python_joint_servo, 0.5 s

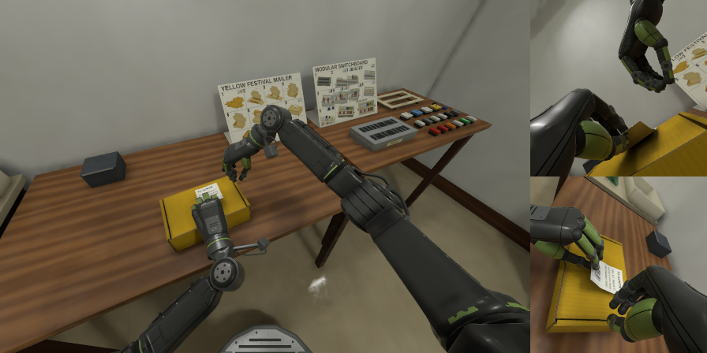R joints 68 2 -52 59 80 -80 -48, 536 87 148, 0 6 -100, -6 100 6, 6, tips 15 37 124, 21 58 126, 4 57 125, -13 58 122, -28 60 110. L joints 1 17 -44 116 101 72 -104, 464 161 114, 79 36 -50, -46 -20 -87, 0, tips 15 -41 124, 21 -53 125, 4 -52 125, -13 -50 121, -27 -50 109. Torso joints 394. Base. Head 0 45. Camera 104 1 586, 71 0 -71, 0 -100 0
right.servo_j([1.187, 0.030, -0.903, 1.031, 1.402, -1.390, -0.838])
right.gripper.move(0.006)
right.move_thumb(0.015, 0.037, 0.124)
right.move_index(0.021, 0.058, 0.126)
right.move_middle(0.004, 0.057, 0.125)
right.move_ring(-0.013, 0.058, 0.122)
right.move_little(-0.028, 0.060, 0.110)
left.servo_j([0.025, 0.291, -0.773, 2.030, 1.758, 1.253, -1.817])
left.gripper.move(0.000)
left.move_thumb(0.015, -0.041, 0.124)
left.move_index(0.021, -0.053, 0.125)
left.move_middle(0.004, -0.052, 0.125)
left.move_ring(-0.013, -0.050, 0.121)
left.move_little(-0.027, -0.050, 0.109)
torso.move(0.394)
base.move(0.000, 0.000, 0.000)
head.move(-0.001, 0.785)

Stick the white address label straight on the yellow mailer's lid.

right.servo_j([1.187, 0.030, -0.903, 1.030, 1.402, -1.390, -0.839])
right.move_thumb(0.015, 0.036, 0.124)
right.move_ring(-0.013, 0.057, 0.122)
left.servo_j([0.012, 0.294, -0.781, 2.020, 1.740, 1.255, -1.793])
left.move_thumb(0.015, -0.045, 0.123)
left.move_index(0.020, -0.049, 0.123)
left.move_middle(0.005, -0.050, 0.124)
left.move_little(-0.027, -0.051, 0.109)
